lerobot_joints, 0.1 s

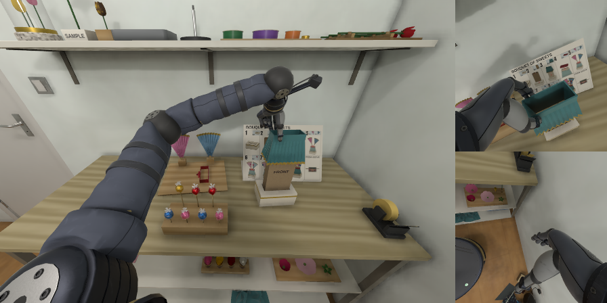R joints -49 83 63 131 86 -96 50, 331 -380 166, -41 11 -91, 88 -24 -42, 96, tips 15 -12 123, 21 106 124, 4 106 125, -13 107 122, -28 104 102. L joints 105 36 -79 88 64 -95 90, 643 185 333, 16 -21 -96, -79 -61 0, 41, tips 15 -17 124, 24 -73 125, 7 -73 125, -10 -42 56, -22 -42 51. Torso joints 634. Base. Head 34 32. Camera 125 50 568, 71 48 -52, 56 -83 0
{"right_j1.pos": -48.7, "right_j2.pos": 83.5, "right_j3.pos": 62.7, "right_j4.pos": 131.5, "right_j5.pos": 86.3, "right_j6.pos": -95.7, "right_j7.pos": 50.2, "right_grip.pos": 100, "right_thumb_x.pos": 14.9, "right_thumb_y.pos": -12.1, "right_thumb_z.pos": 123.1, "right_index_x.pos": 21.1, "right_index_y.pos": 105.7, "right_index_z.pos": 124.2, "right_middle_x.pos": 3.9, "right_middle_y.pos": 106.3, "right_middle_z.pos": 125.3, "right_ring_x.pos": -12.5, "right_ring_y.pos": 106.7, "right_ring_z.pos": 121.6, "right_little_x.pos": -28.2, "right_little_y.pos": 104.4, "right_little_z.pos": 102.2, "left_j1.pos": 105.0, "left_j2.pos": 35.9, "left_j3.pos": -79.4, "left_j4.pos": 87.9, "left_j5.pos": 64.4, "left_j6.pos": -94.9, "left_j7.pos": 89.8, "left_grip.pos": 43, "left_thumb_x.pos": 15.0, "left_thumb_y.pos": -16.9, "left_thumb_z.pos": 124.3, "left_index_x.pos": 23.7, "left_index_y.pos": -73.5, "left_index_z.pos": 125.5, "left_middle_x.pos": 6.5, "left_middle_y.pos": -73.3, "left_middle_z.pos": 125.5, "left_ring_x.pos": -10.1, "left_ring_y.pos": -42.0, "left_ring_z.pos": 56.2, "left_little_x.pos": -21.8, "left_little_y.pos": -41.6, "left_little_z.pos": 50.8, "t1.pos": 633.8, "forward.pos": 0.0, "left.pos": 0.0, "turn_left.pos": 0.0, "pan.pos": 34.2, "tilt.pos": 31.6}

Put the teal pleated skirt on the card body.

{"right_j1.pos": -48.7, "right_j2.pos": 83.4, "right_j3.pos": 62.7, "right_j4.pos": 131.4, "right_j5.pos": 86.3, "right_j6.pos": -95.6, "right_j7.pos": 50.2, "right_grip.pos": 100, "right_thumb_x.pos": 14.9, "right_thumb_y.pos": -12.0, "right_thumb_z.pos": 123.1, "right_index_x.pos": 21.1, "right_index_y.pos": 105.6, "right_index_z.pos": 124.2, "right_middle_x.pos": 3.9, "right_middle_y.pos": 106.3, "right_middle_z.pos": 125.3, "right_ring_x.pos": -12.6, "right_ring_y.pos": 106.7, "right_ring_z.pos": 121.6, "right_little_x.pos": -28.2, "right_little_y.pos": 104.3, "right_little_z.pos": 102.2, "left_j1.pos": 104.1, "left_j2.pos": 36.2, "left_j3.pos": -79.6, "left_j4.pos": 88.7, "left_j5.pos": 63.8, "left_j6.pos": -94.4, "left_j7.pos": 90.4, "left_grip.pos": 28, "left_thumb_x.pos": 16.3, "left_thumb_y.pos": -39.1, "left_thumb_z.pos": 119.4, "left_index_x.pos": 22.6, "left_index_y.pos": -62.4, "left_index_z.pos": 123.4, "left_middle_x.pos": 6.1, "left_middle_y.pos": -62.1, "left_middle_z.pos": 122.3, "left_ring_x.pos": -10.1, "left_ring_y.pos": -42.6, "left_ring_z.pos": 55.6, "left_little_x.pos": -21.1, "left_little_y.pos": -40.8, "left_little_z.pos": 51.4, "t1.pos": 633.8, "forward.pos": 0.0, "left.pos": 0.0, "turn_left.pos": 0.0, "pan.pos": 34.0, "tilt.pos": 31.6}
